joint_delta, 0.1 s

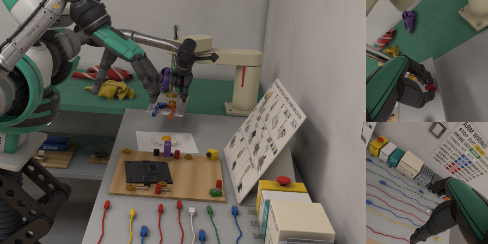R joints -28 93 86 96 92 -103 10, 396 -472 388, 0 0 -100, 100 0 0, 96, tips 15 -12 123, 21 106 124, 4 106 125, -13 107 122, -28 104 102. L joints 128 74 -125 91 -117 99 -68, 470 555 110, 0 0 -100, 17 -99 0, 12, tips 14 -31 124, 23 -58 125, 6 -59 125, -10 -43 56, -22 -42 51. Torso joints 229. Base. Camera 566 -1638 713, -4 95 -31, 99 7 8

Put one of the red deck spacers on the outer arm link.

L500500500500500500500510t501504500i500493500m500494500r500501504l500502503 B500500500
